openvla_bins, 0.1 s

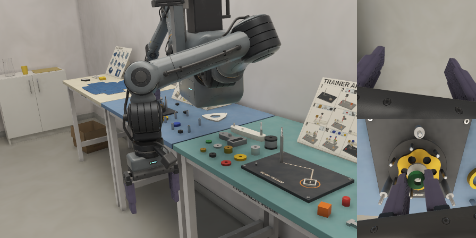R -135 -130 2151, 7 95 29, 67 17 -72, 26. L -57 191 844, 7 95 29, -92 18 -35, 94. Base. Camera 601, -7 -95 -30

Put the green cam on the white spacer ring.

128 129 128 128 128 128 0 128 128 128 128 128 128 255 128 128 128
